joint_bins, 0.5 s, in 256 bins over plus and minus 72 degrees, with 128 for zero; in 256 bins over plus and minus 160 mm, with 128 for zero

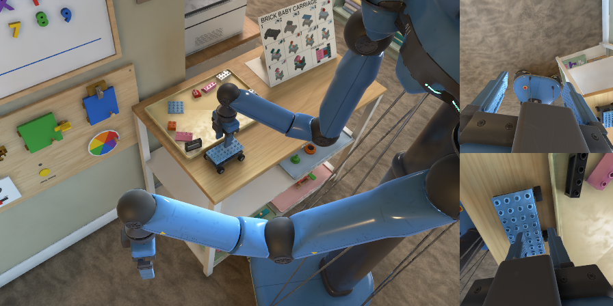R joints 27 -5 108 0 -103 -56, 367 -364 84, 0 0 -100, 48 -87 0, 38. L joints -11 40 75 0 -115 11, 636 110 261, 0 0 -100, 0 -100 0, 94. Torso joints 735. Base. Camera 567 490 1155, -16 -59 -79, -98 15 8

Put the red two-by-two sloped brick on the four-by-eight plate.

152 154 105 128 126 114 130 128 128 128 128 128 128 255 128 128 128 128
